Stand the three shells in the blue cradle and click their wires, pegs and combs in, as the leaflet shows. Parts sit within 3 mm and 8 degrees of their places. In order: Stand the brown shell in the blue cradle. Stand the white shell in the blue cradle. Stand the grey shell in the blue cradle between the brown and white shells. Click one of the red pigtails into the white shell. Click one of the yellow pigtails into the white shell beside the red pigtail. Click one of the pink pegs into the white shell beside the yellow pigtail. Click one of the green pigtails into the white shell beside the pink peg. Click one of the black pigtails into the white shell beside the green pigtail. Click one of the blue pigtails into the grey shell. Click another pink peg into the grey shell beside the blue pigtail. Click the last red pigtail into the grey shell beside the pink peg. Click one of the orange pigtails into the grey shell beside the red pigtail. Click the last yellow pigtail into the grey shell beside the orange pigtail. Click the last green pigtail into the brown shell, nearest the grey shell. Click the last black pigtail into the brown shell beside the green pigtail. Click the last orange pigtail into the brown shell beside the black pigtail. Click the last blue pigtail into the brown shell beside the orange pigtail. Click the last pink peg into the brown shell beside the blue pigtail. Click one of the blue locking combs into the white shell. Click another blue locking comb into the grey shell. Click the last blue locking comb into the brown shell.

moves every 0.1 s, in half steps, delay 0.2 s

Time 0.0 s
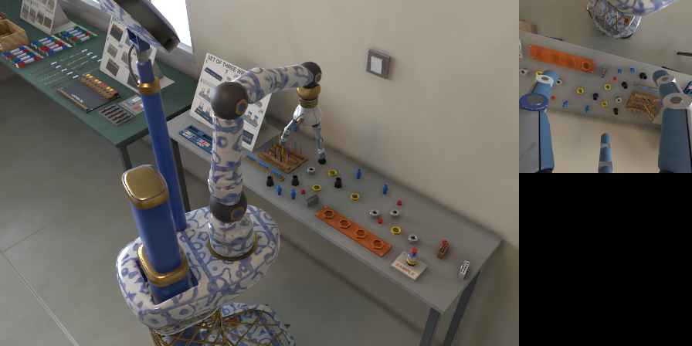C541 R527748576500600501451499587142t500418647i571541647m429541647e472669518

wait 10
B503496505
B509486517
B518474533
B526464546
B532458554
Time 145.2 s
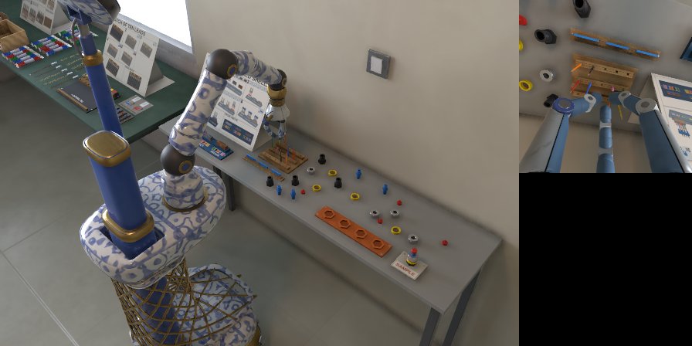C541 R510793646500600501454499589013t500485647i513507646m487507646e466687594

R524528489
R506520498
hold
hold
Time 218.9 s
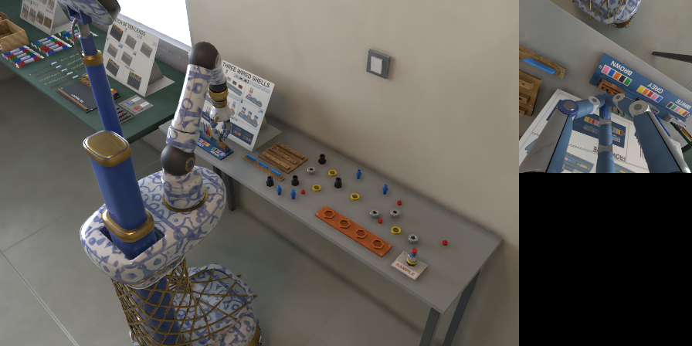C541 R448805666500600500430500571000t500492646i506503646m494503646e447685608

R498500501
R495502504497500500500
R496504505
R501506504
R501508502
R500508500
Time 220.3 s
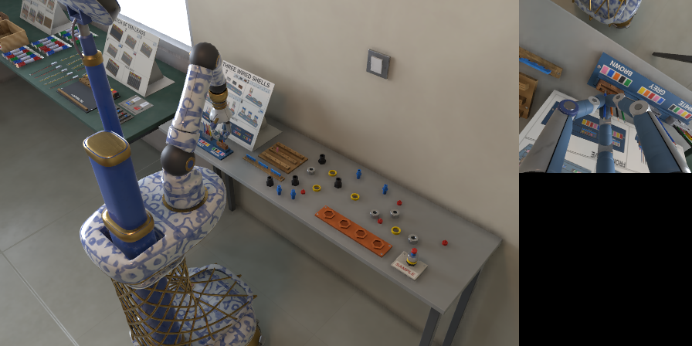C541 R447808667500600499430501571000t500492646i506503646m494503646e447687610

R500514500
R500518500
hold
Rt500507496i490495494m510495494
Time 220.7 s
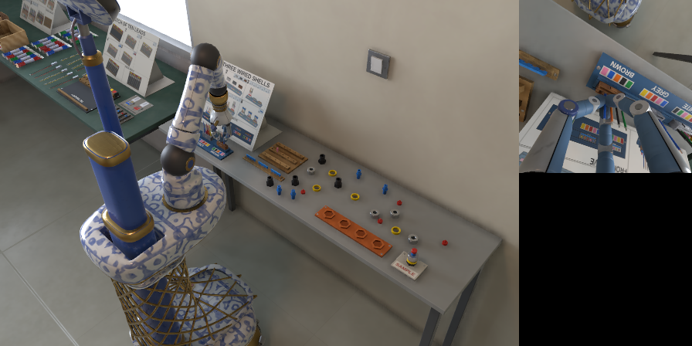C541 R448810667500600499430501571000t500492645i506503645m494503646e447688612

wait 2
R500510500t500504499i495497498m505497498
R500506500t500501500i500500501m500500501
Rt500499500i501500500m499500500
Rt500499500i501501500m499501500
Rt500498500i502501500m498501500
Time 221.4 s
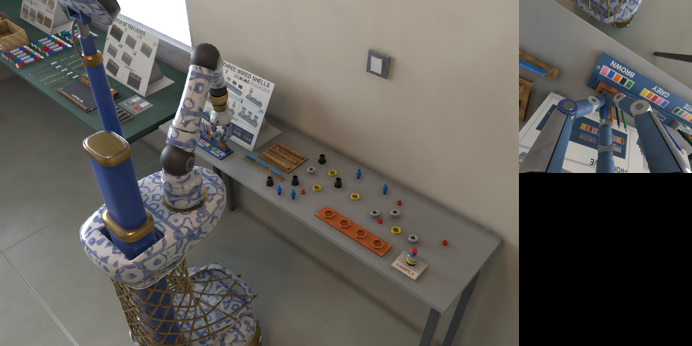C541 R448810667500600499430501571000t500491646i507503646m494504646e447688612

Rt500497500i503502500m497502500
hold
hold
Ri501501500m498501500
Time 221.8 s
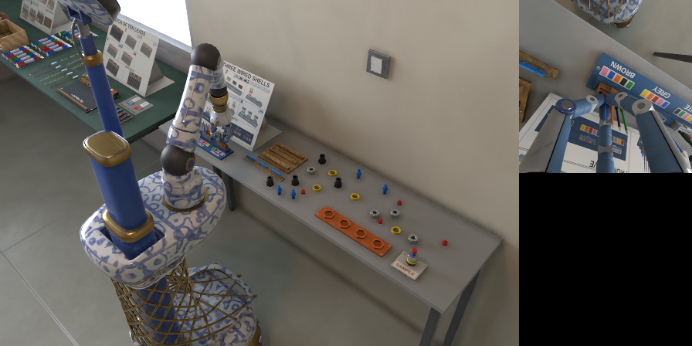C541 R448811667500600499430501571006t500488646i509504646m491505646e448689613

Ri502501501m498501501
R500496500t500497501i503503501m496502501
R499480498i503503501
R500462500t500497501m497502501
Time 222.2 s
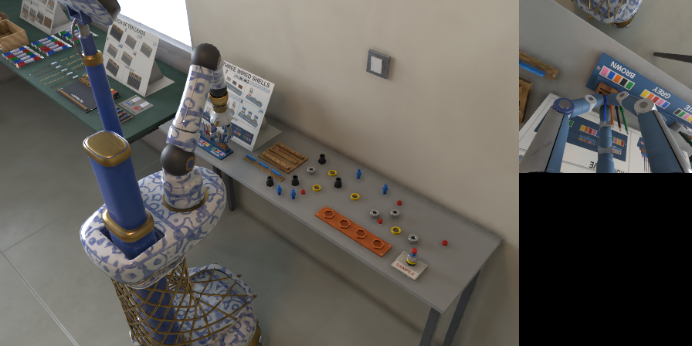C541 R448811667500600499430501571009t500487646i511506646m489506646e448688613

R502438499i502501500
R508424497500502500500t500499500m499501500
R536434485500504500500
R568458473498506501500
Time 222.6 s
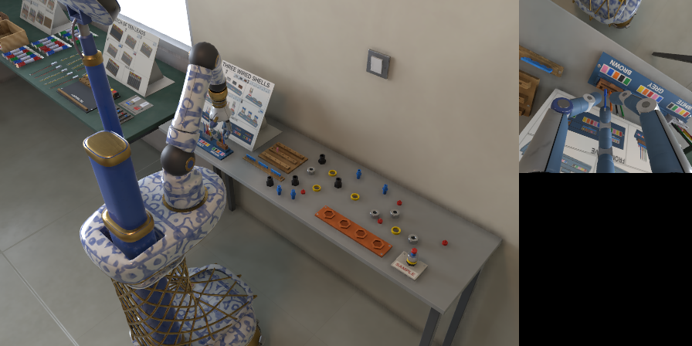C541 R448801667500600499430501571016t500484647i514508646m486508647e445683606

R592480465498510501500
R603494464500510500500
R607500468500510500500
R611502477500510500500
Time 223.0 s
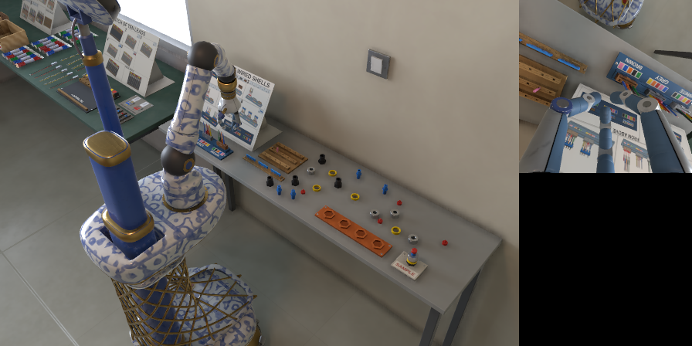C541 R463793661500600499434500575017t500484647i514508646m486508647e450681598

R610502486500508500500
R611500493502508499500
R606504497500508497500
R593510496500508497500
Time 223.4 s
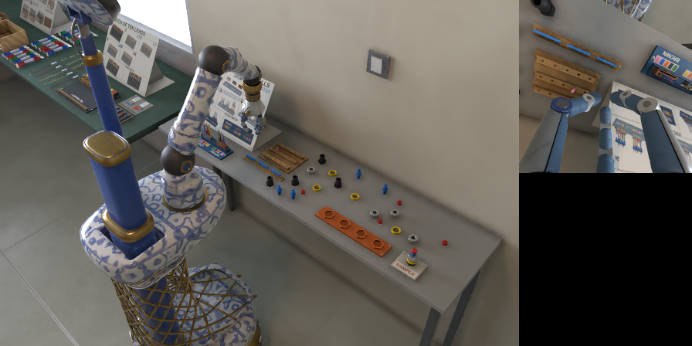C541 R484793657499600500438500579017t500484647i514508646m486508647e457683597

R560522499
R527528499
R507520500
hold
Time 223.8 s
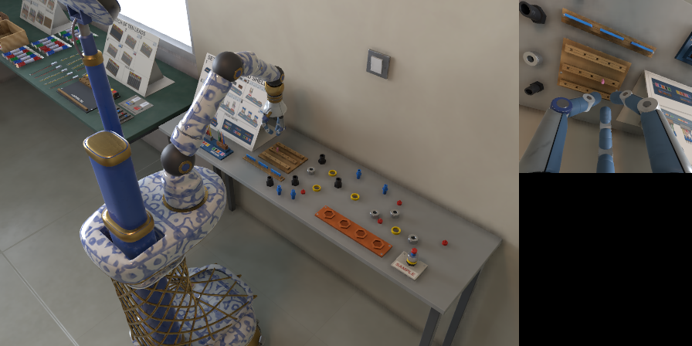C541 R503797657499600500442500582017t500484647i514508646m486508647e467691599

hold
hold
hold
R499512498
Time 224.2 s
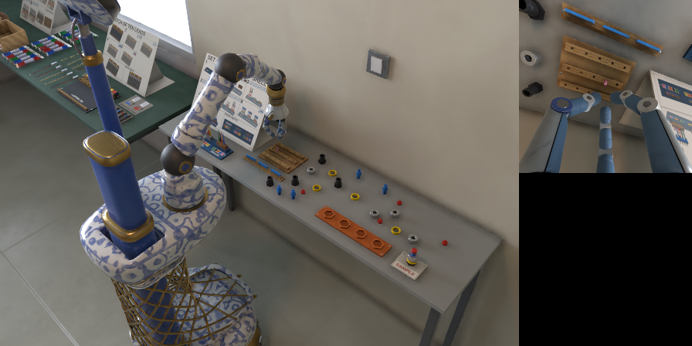C541 R504798657500600500442500582017t500484647i514508646m486508647e467691599

R498524497
R498538497
R499548498
R500554500
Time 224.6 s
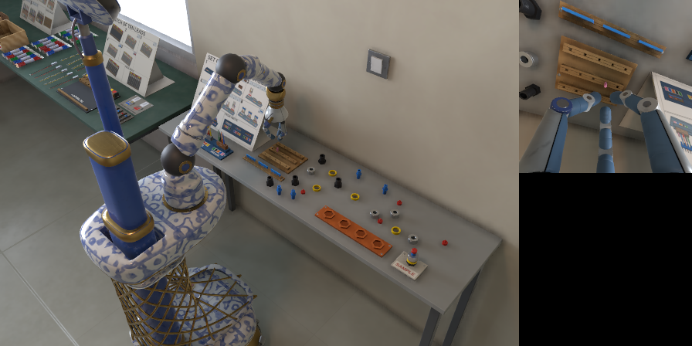C541 R504803656500600500443500582017t500484647i514508646m486508647e469693600

R500552500
R500540500500500500500
R500528500
R500512500
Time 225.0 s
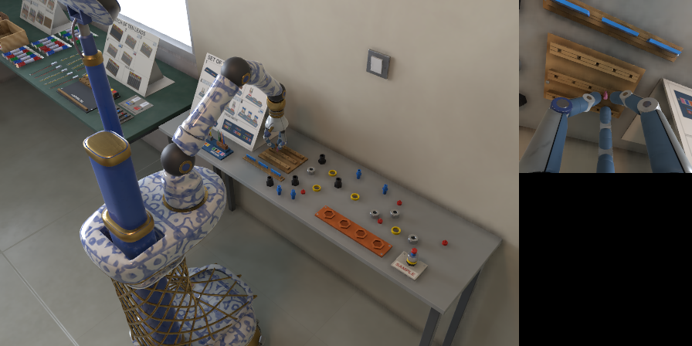C541 R504814656500600500442500582017t500484647i514508646m486508647e472698604

hold
hold
R500500500t500503500i498499500m502499500
Rt500505500i496498500m504498500
hold
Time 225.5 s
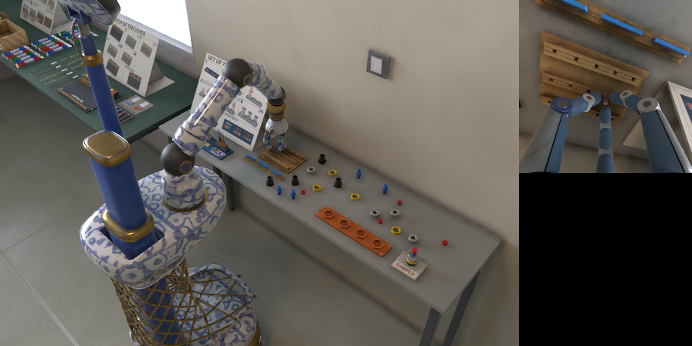C541 R504816656500600500443500582016t500484647i514508646m486508647e472698604

Rt500505500i496498500m504498500
Rt500505500i496498500m504497500
Rt500505500i496498500m504497500
Rt500505500i496498500m505497500
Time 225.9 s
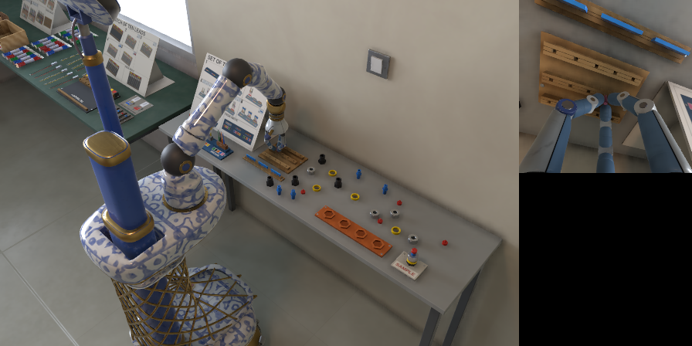C541 R504816656500600500443500582007t500490647i510506646m490506647e472698604

Rt500502498i497498498m504498497
Rt500506496i492495495m508495494
Rt500509494i488493492m513493491
Ri488493492
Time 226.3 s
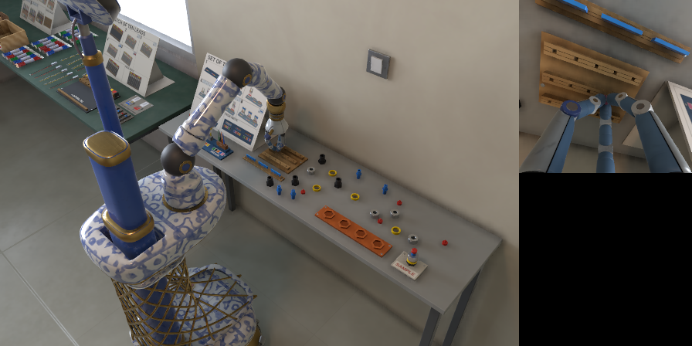C541 R504816656500600500443500582003t500492647i509505647m491505647e472698604

hold
Rm512493493
Ri489494493
hold
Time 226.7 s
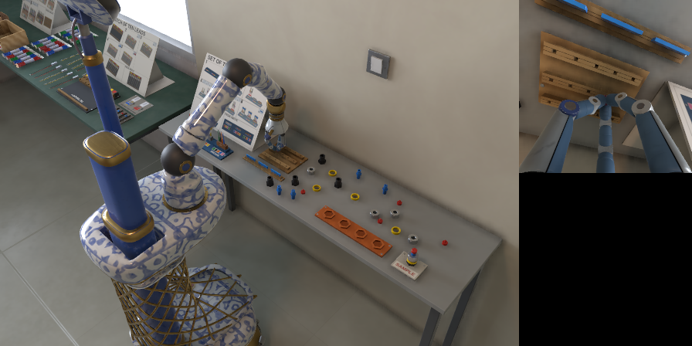C541 R504816656500600500443500582002t500492646i508504646m492505646e472698604

R500496500
R500484500
R500466500
R499440498
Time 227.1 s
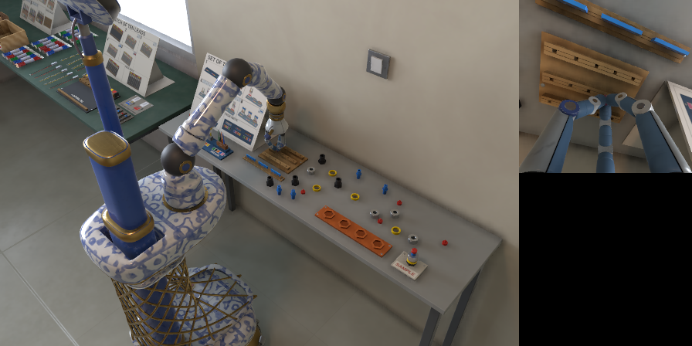C541 R504814656500600500443500582002t500492646i508504646m492504646e472698604

R497422500
R483414501
R464420505500496500500
R432448510498492501500
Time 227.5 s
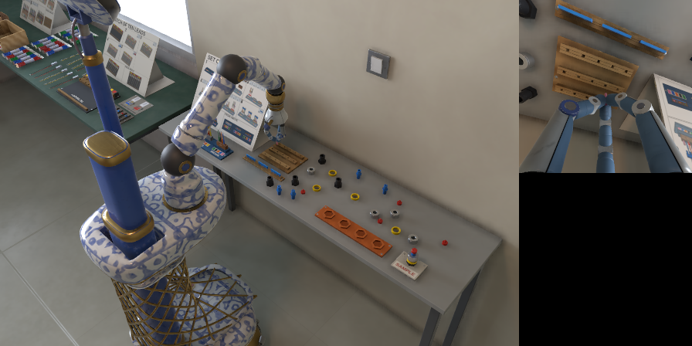C541 R502799656500600500443500582002t500492646i508504646m492504646e467690599

R404476513498490501500
R395492515500490500500
R393496515498490501500
R393500515500490503500
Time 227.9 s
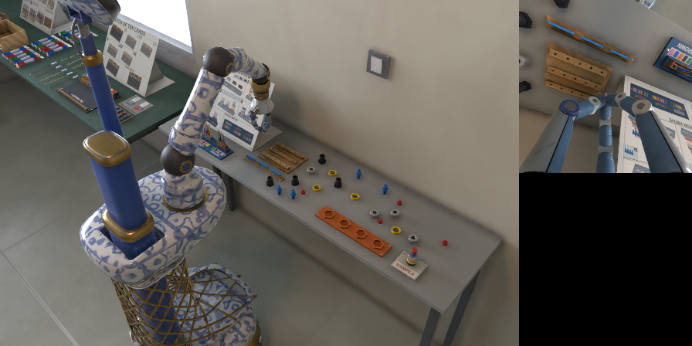C541 R484792659501600500437500578002t500492646i508504646m492504646e456683597

R393502515500490503500
R394500513500490500500
R400506514500490500500
R432530510
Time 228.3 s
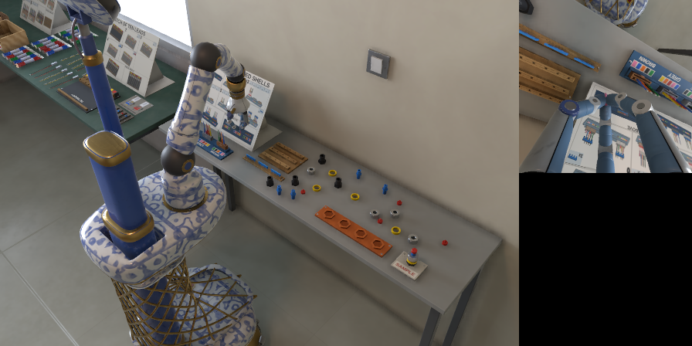C541 R461792662501600500432500573002t500492646i508504646m492504646e447680598

R466554506500496503500
R486556505
R494548505
R495538504
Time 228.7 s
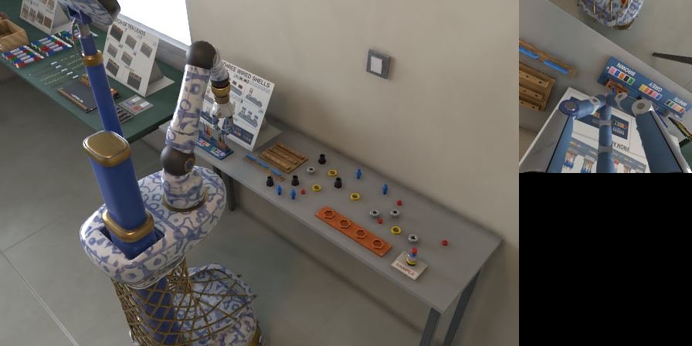C541 R451801663500600500429500571002t500492646i508504646m492504646e447683604

R495532504
R497518502
hold
hold
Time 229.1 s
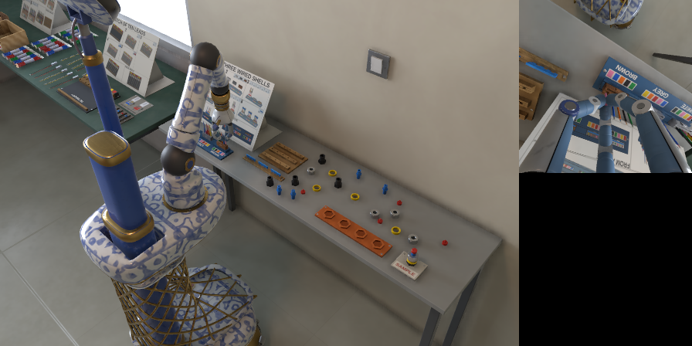C541 R450808664500600500429500571002t500492646i508504646m492504646e448685608

hold
hold
R500500503499500496500
R498502504498500494500
R498506504
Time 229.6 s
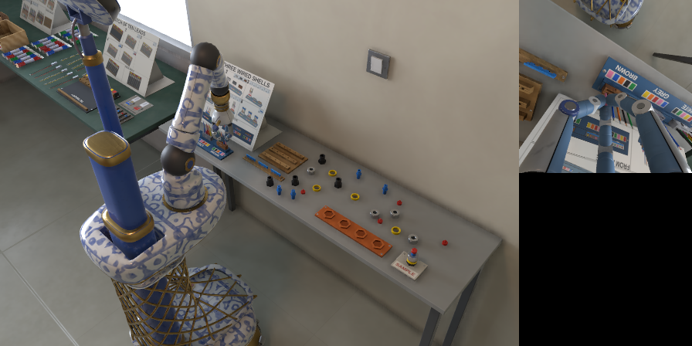C541 R450808664500600500429500571002t500492646i508504646m492504646e448686608

R501508504
R501508502
R500506500
R500504500
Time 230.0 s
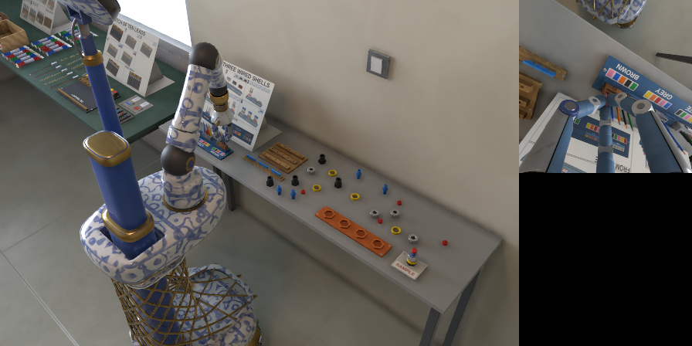C541 R450809665502600499429502571002t500492646i508504646m492504646e447687611

hold
hold
hold
R499508498t500509495i489495494
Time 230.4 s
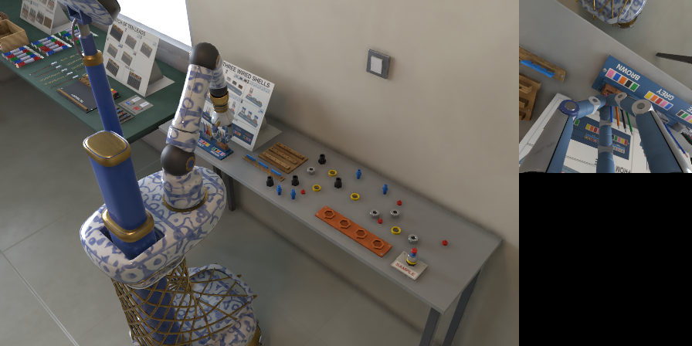C541 R450810665502600499429502571002t500492646i508504646m492504646e447687611

R499516498
R500520500
R500520500
R500518500
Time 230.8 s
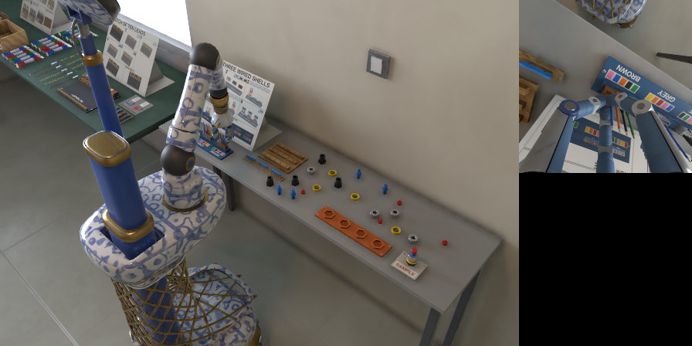C541 R449812665502600499429502571001t500493646i508505646m492504646e447688612

R500518500
R500516500
hold
hold
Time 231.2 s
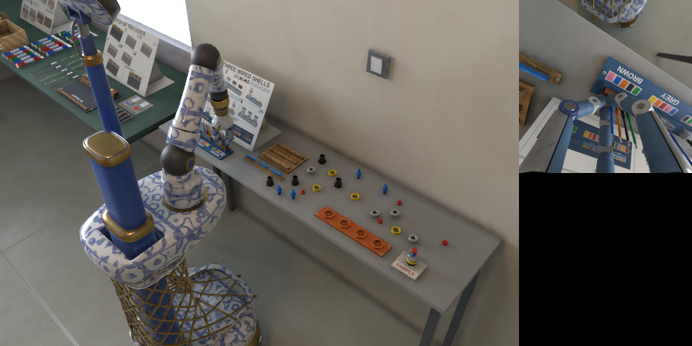C541 R449814665502600499429502571001t500492646i508505646m492504646e447689613

R500510500
Rt500507497i492496496m509495495
R500508500t500502499i497499499m503498499
R500506500t500499500i501500500m499500500
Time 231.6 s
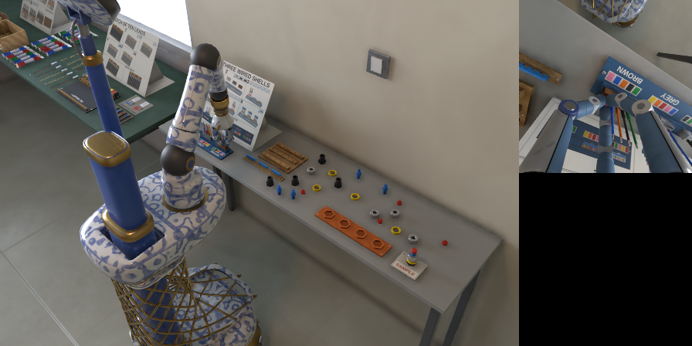C541 R449814665502600499429502571001t500492646i508504646m492504646e447689613

R500504500t500499500i501501500m499501500
R500502500t500498500i502501500m498501500
R500498500t500498500i502502501m498501500
R500494500t500495500i505503501m496503500
